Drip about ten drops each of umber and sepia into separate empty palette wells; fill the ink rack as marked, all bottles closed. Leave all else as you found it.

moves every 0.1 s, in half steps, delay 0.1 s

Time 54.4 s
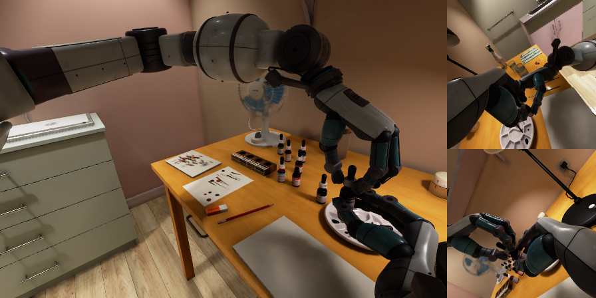C524 R555566329475499597597500525019t521537653i533576655m509576654e466624206 L555556331501600498431502572015t522459652i533424653m509423653e447491420

Li501502501m500503501
Li500505500m500505500
Li500505500m500505500
Lt500501500i500505500m500501500
Li500505500
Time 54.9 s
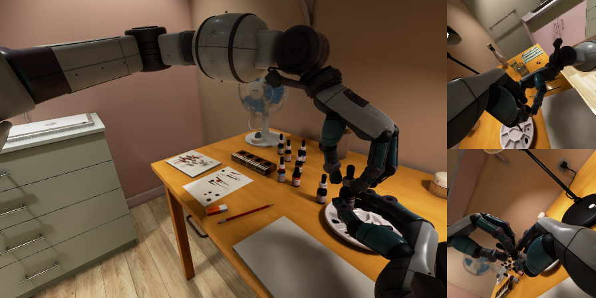C524 R555566329475499597597500525019t521537653i533576655m509576654e466624206 L555556331501600498430502571016t521463653i534427655m509426655e447490421

Li500506500
L500500500t500496499i500502499m500502499
Lt501491498i499503498m500505498
Lt501488498i499503498m500506498
Lt501492498m500504498
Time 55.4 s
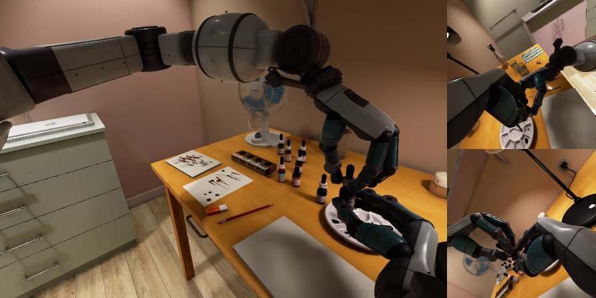C524 R555566329475499597597500525019t521537653i533576655m509576654e466624206 L555556331501600498430502571013t521462653i534430655m509427654e447490420

hold
Lt500494498m499504498
hold
hold
Rt504539484i498481492m498481491 L500500500500494500500t501486496i498508497m500508497
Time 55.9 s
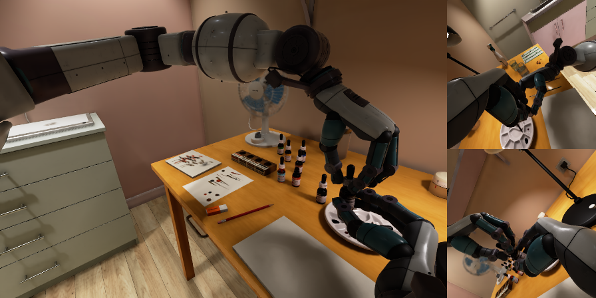C524 R555566329475499597597500525019t521537653i533576655m509576654e466624206 L555556331501600498430502571011t521461653i534430654m509427654e447490421

Rt504541482i498480491m498480490 L500500500500490500500t502476492i497512495m499512495
L499498502t503471489i497514494m499515493
Ri497480492 Li497514494e500492500
Lt504470489i497515494m499516493
L502500501500498500500t505467486i496517492m499518491
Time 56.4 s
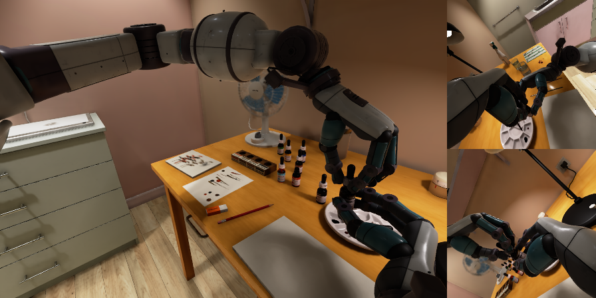C524 R555566329475499597597500525018t521537653i535576654m508576654e466624206 L555556332501600498427502568009t521459652i533431654m509428654e446489421

L500500500500488500500t505463484i496519492m498520490
L500500500500474500500t506461482i496520491m498521489
L500500500502458501500
L500498500502446501500i497522490m503518491e497476496
L500500500502438501500e505524503
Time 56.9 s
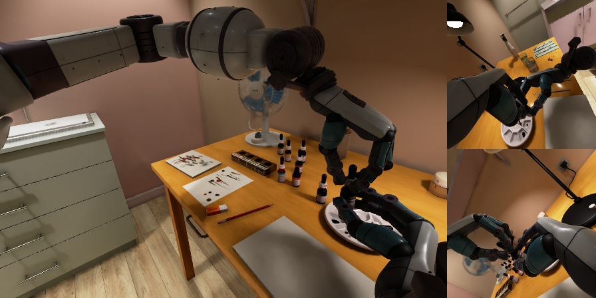C524 R555566329475499597597501525018t522538653i535577655m508576654e466624206 L555556331501600498413501549003t519455651i533431654m502433652e446484420

Re496500498 L501502503500430500500t507464483i494521491e515546501
L502500501501426498500i489516493
L501500498503418499500
L502498496504408502500i491522491m497518491
Rt503538484i495477491m500478489 L502500496504408502500e575480445
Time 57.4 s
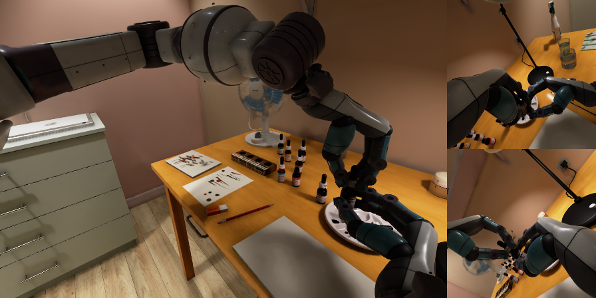C524 R555566329474499597597501526018t522539652i535578655m508577655e467624206 L555556332502600498401502483002t522453651i539429655m510432653e451488418

L503500499504414502500
L502500501504430502500e563480446
L502500501504450502500
L500500500504472502500
hold
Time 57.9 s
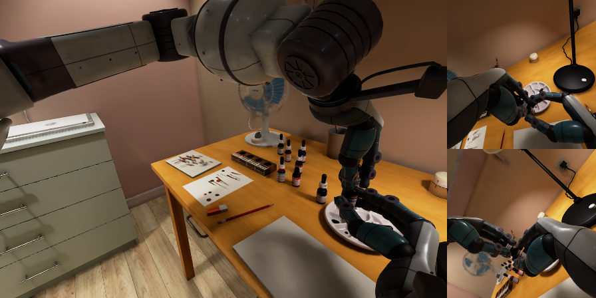C524 R555566329475499597597501525018t523539652i533578655m510577655e466624206 L555555331503600500430501428001t523454651i541430655m510435652e466484406

L501500503504498502500
hold
hold
L502500501501494503500t503470487i489519492m497511494
L502500501501482503500t502475490i490516493m497508496
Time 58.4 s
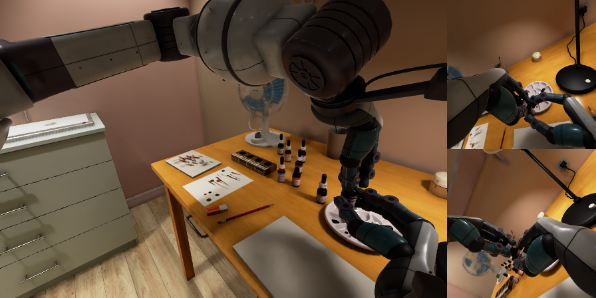C524 R555566329475499597597501525018t523539653i533578655m510576655e466624206 L555555331502600501432502426001t523454651i541430655m510435652e468484404

L502502501502464501500t501478492i491515494m498507497
L502502501502444501500t501481493m500504498e543476450
Rt500539484i497476491 L500502500501428503500t501483494i495516494m500503498e548446433
L501500498502418505500t500484494i495515494m500502498e548420415
L501498498502418505500m501501499e544428415
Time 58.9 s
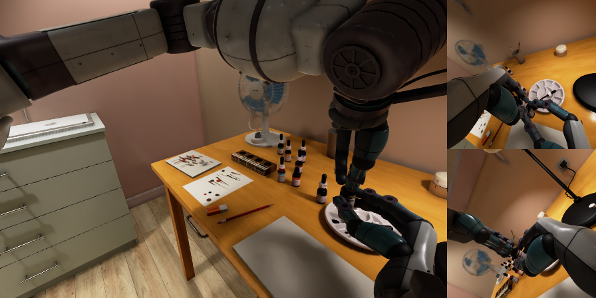C524 R555566329475499597597501525018t523538653i533578655m510576654e466624206 L556556331502600500473501404002t523454652i537427656m508437652e476480395

L500498500503424504500t500485495i495514495e539444419
L499500502503438504500t500486495e529464438
Rt500540483i498477491 L500500500501458503500e518470455
L499500502501476503500t498487495m500500501e511476467
Li496515495
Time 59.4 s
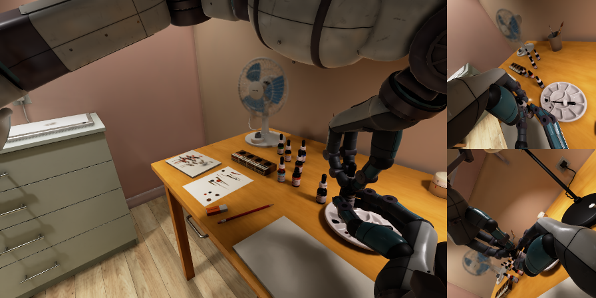C524 R555566329475499597597501525018t523538653i534577655m510575654e466624206 L556555331501600502527502404002t524454652i536425656m508437651e484466378

Lm500499501
Rt499540483i496479492 Lt498487496
hold
Rt499537484i496480492m497482491 L500498500t499494498i498507498
Rt498535486i497481493m497483492 L499496497t500500499i500499500m500501500
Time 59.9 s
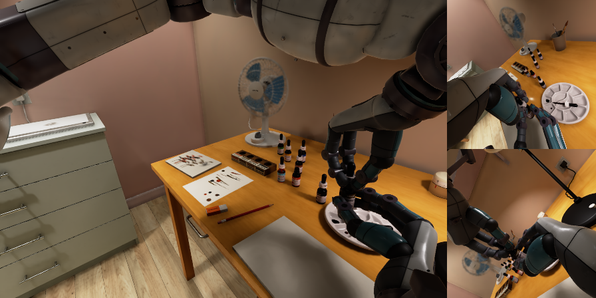C524 R555566329475500597597501525019t523538653i535577655m510575654e466624206 L556555332501600503530502405002t523455652i536426656m508437651e484464376

Rt498534487i497482493m498484493 L499494497t500501500m500499500
Rt498532487m499485493 L501490498
Rt498532488i497483494 L501484498t500501500i499499500m500498500
Rt498531488 L501476498m500497500
L499468497t500505500i499495499m500491501
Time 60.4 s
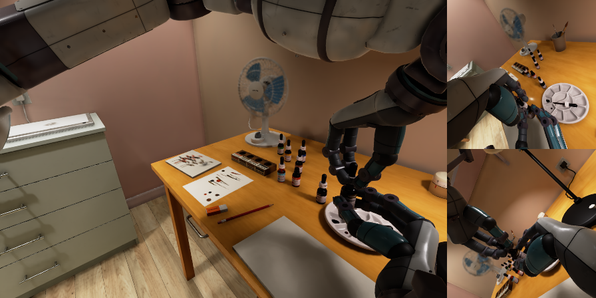C524 R555566329475499597597501525019t522538653i534577655m508576654e466624206 L556553331501600503530502405007t523457652i537423657m508437651e484464376

L500464496t499510501i498492498m501481502
Rt500530489m500485493 L499466497t499514501i498491498m501476502e494480494
Ri498485494 L501470498t499514501i498491499m502474501e492482498
Ri498486495 L501480498t499508501i499495500m501490501e495486497
Rt503530489m499483493 L500492500m500500501
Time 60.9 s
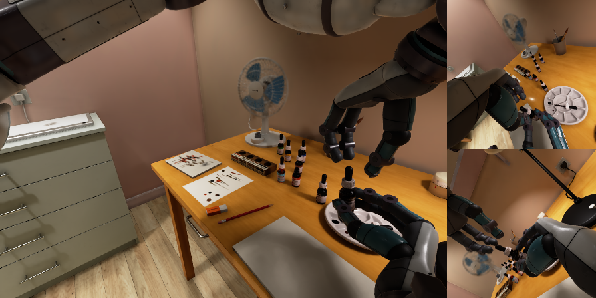C524 R555566329475499597597500525019t518537653i534574654m509577654e466624206 L556544331500600502530502404041t522472653i534413654m509408654e482459375

Lt499500500
Lt500499500
hold
Rt505530489 Lt500501501i500498501m500502499
Lt500510502i498487503m499513493
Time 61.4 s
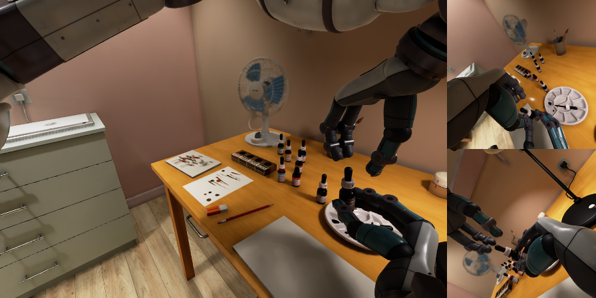C524 R555566329475499597597500525019t518537653i535574654m510577655e466624206 L556544331500600502530502404041t521473653i534411655m509411654e482458375

Lt499525502i493474502m498527473
Lt500533499i493466498m499531451
Rt506531489 Lt500531496i490472495m501520450
Lm502507467
Lm501502489
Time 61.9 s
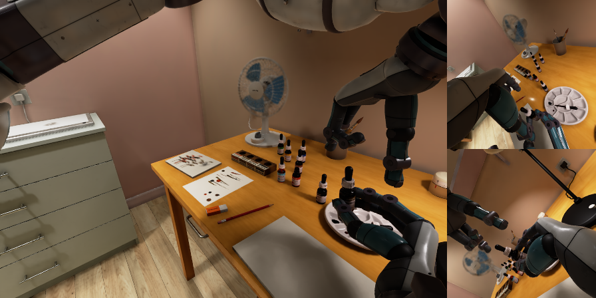C524 R555566329475499597597500525019t519537653i535575654m510577655e466624206 L556544331500600502530502404078t521508653i524373654m508445601e482458375

Lm500501495
hold
Lt501498501i500503501
L500502500500504500500t501490502i500510502
L500502500500512500500t500487502i500513502
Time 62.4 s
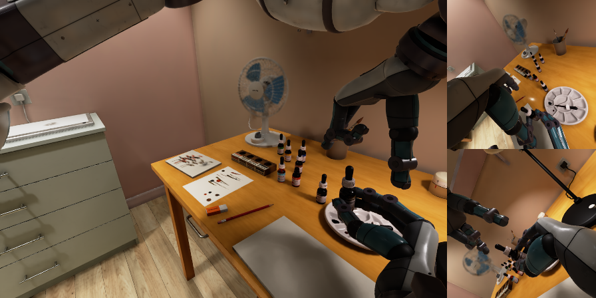C524 R555566329475499597597500525019t519537653i535575654m510577654e466624206 L556544331500600502529502404083t521513652i522372653m508446593e482458375

Rt506531489i497487495m498483492 L500502500500524500500t500486501i500514501
L497500501498536499500t500489500i500511500
L499500502498546499500t500490500i500511500
L498502504498554499500t500490500i500511500e469486531
L498506504498556499500t500490500i500511500
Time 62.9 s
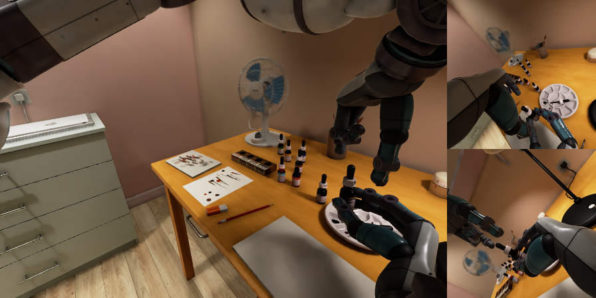C524 R555566329475499597597500525019t521537653i534576654m509576654e466624206 L556544331500600502498502400054t522494654i522392655m508446593e479457379

L498506504498556499500t500490500i500511500
L498506504498558499500t500491500i500511500e467524557
L498508504498558499500t499491500i500511500e466538563
L500510504498556499500t500491500i501511500
L498510504498556499500t500490500i501506500
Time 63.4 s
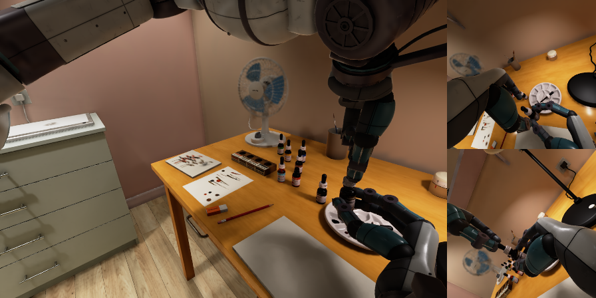C524 R555566329475499597597500525019t521537653i534576654m509576654e466624206 L556546331500600501447501415031t521479654i522409655m508446593e470460392

L499508502498558499500t500490500i500505500e456518551
L499510502498558499500t500497499i500506499e455518550
L498510504498558499500t501488497i502517496m501500497e454518548
L498510504497556501500t500499500i500501500m500499500e453524550
L500508504497556501500t500495499i500503499e455526546
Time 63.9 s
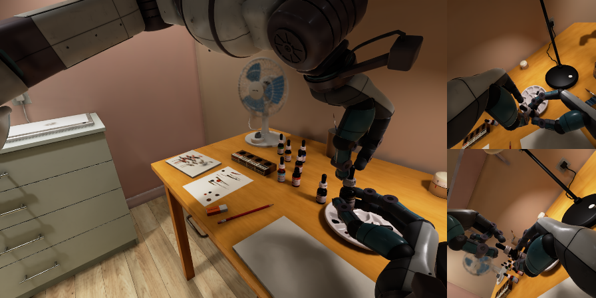C524 R555566329475499597597500525019t521537653i534576654m509576654e466624206 L555549332500600501411501454011t522467652i524424653m509446591e459465404

L499508502496558498500t501487497i501508498m500500498e458528541
L500506500496558498500t499501501i499495501m500500501e459526539
L499504502497556501500
Rt505531489i497485495m499485494 L502502501497556501500t499509502
L502502501497558501500e475528525
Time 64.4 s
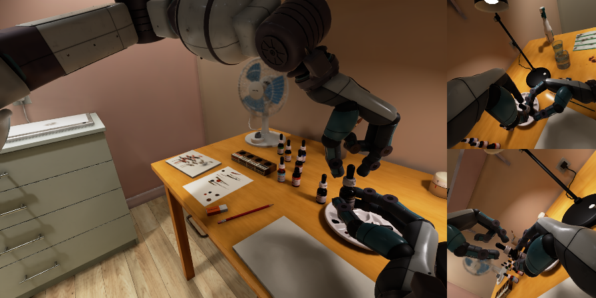C524 R555566329475499597597500525019t521537653i534576654m509576654e466624206 L555550332500600501400499506013t521466653i523418655m508446593e449471414

L502502501497558501500i500499500
L500500500496558500500
L501500498496554500500e494538515
L502500501498548499500
L503500499498538499500
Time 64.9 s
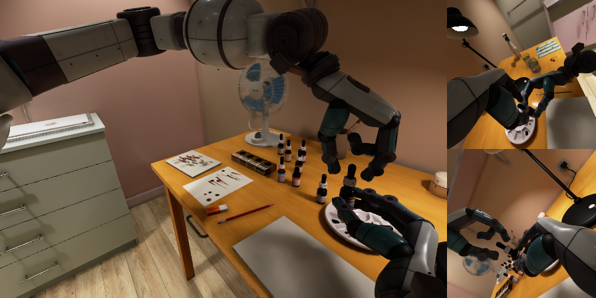C524 R555566329475499597597500525019t522537653i533576654m508575654e466624206 L555550332500600501416500555016t521468653i523416655m508446593e445479419

L501500498497528501500
L500500500499516502500
hold
hold
hold
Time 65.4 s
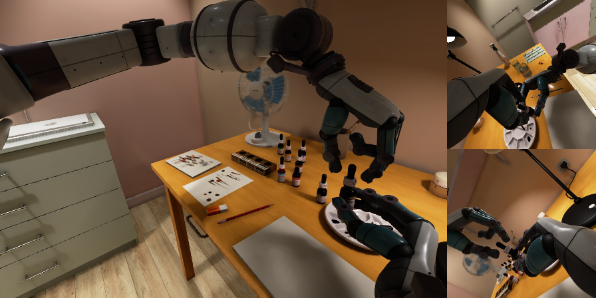C524 R555566329475499597597500525019t522537653i533576654m508575654e466624206 L555550332500600500428500569016t521468653i523416655m508446593e447486420

L501500503500496500500t500496500i500503500
L503498504500492500500t500495500i500505500
L504498502
L502500501500496500500t500496500i501505500
Lt500497500i501505500
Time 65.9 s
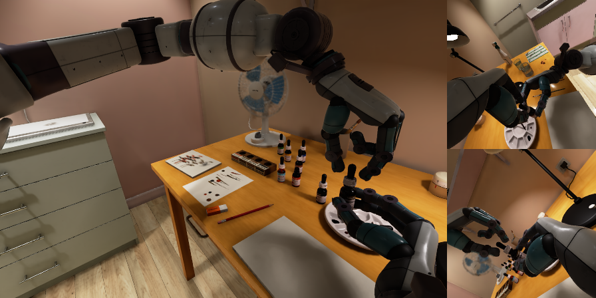C524 R555566329475499597597500525019t522537653i533576654m508575654e466624206 L556550332500600500425500566009t521463653i523421655m508446593e447485420

L500500500500500500500t500497500i501505500
Rt503531488 Lt500497500i500505500e502490496
Lt500496500i500505500
Lt500496500i500505500
L500500500500498500500t500496500i501505500
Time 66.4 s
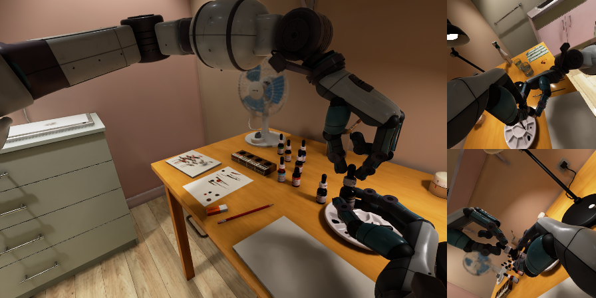C524 R555566329475499597597500525019t522537653i533576654m508575654e466624206 L556550332500600500425500566001t522458653i524428655m508446593e447484419

L499500502500486500500t500498499i501503499
L499500502500474500500t501492498i502509497m500500497
L498500499500456500500t501486495i502514494m500501496
L498500499502442501500t502485495i502516494e498464492
L497500501502434501500t502485495m500500496e507498495
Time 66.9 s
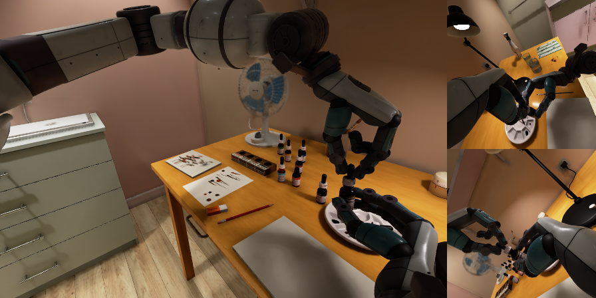C524 R555566329475499597597500525019t521537653i533576654m508576654e466624206 L555550332500600500411500545000t520456652i525431654m508446590e446479419

L499500502502428501500t503486496m500500496
L501500503502424501500t504486496m500500496
R501498498500500500500 L500496500503418499500m500500496
L498498499503410499500
L500498500504402502500m500500496e572470439
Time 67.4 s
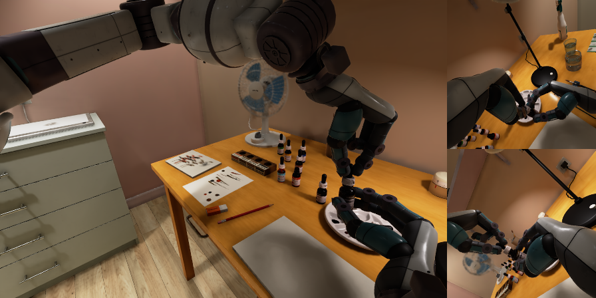C524 R555566329475499597597500525019t521537653i533576654m508576654e466624206 L555550333500600499403499477000t520454652i525431654m508446584e451475414

L500500500504398502500
L501500498504396502500m500500496e585478419
L499498497504394502500
R500500500 L499498497504394505500m500499498e578490415
L499500497504394505500e568472407
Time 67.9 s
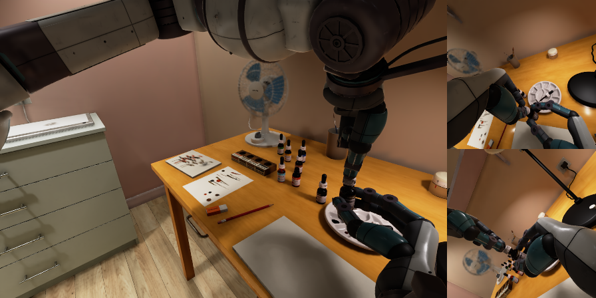C524 R555566329475499597597500525019t521537653i533576654m508576654e466624206 L555550333501600498463499407000t520454652i525431654m508446579e470471397

L500498496504400505500e556462410
Rt503531489 L499496493503408504500e542454414
L500496496501426503500e528460431
L499498497501448503500e517466448
L498498499501470503500
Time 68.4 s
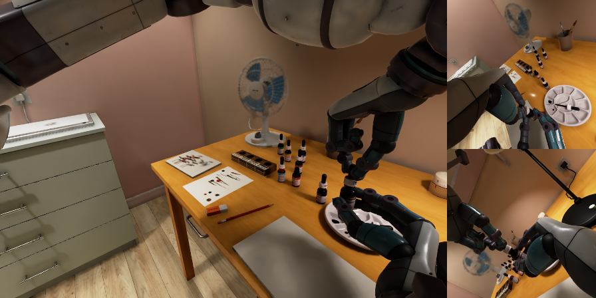C524 R555566329475499597597500525019t521537653i533576654m508576654e466624206 L555550332501600500541499409000t520454652i525431654m508445579e483462377

Lt505487496m500499500e505488482
L500500500499496502500
L501498498t505489497i502513496
Lt505490497i502511496
L500498500500504500500t503495499i501506498
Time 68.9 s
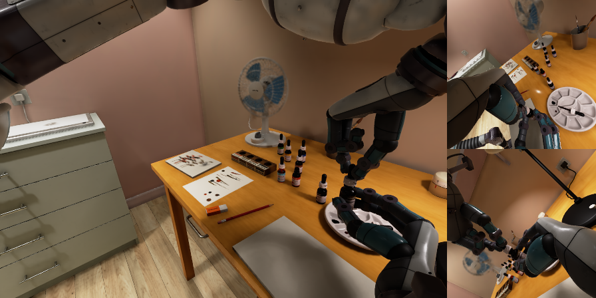C524 R555566329475499597597500525019t521537653i533576654m508576654e466624206 L555550332500600500550500413000t520455652i524431655m508444579e484459372

L500500500500508500500t500499500i500501500
L500500500500508500500t499500500i500500499
Lt500500499i500500499
hold
Lt501500499i500500499
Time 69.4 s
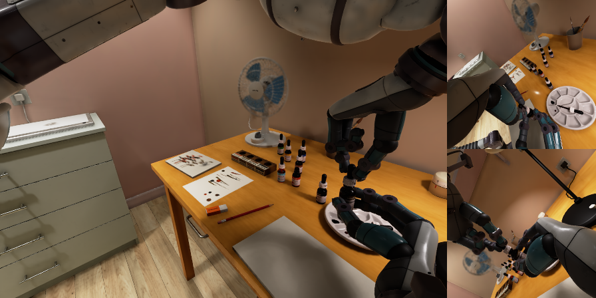C524 R555566329475499597597500525019t521537653i533576654m508576654e466624206 L555550332500600500546500411001t520457653i524428655m508444579e484459373

L500498500500506500500t501504500i500497500m500500501
L500498500500518500500t501510501i498490500m500499504
L499500502500538500500t502512501i498486500m500502508
L499500502501562498500t501508501i499491500m500504507e472480526
L499498502499582497500t501503500m500501508e459472539
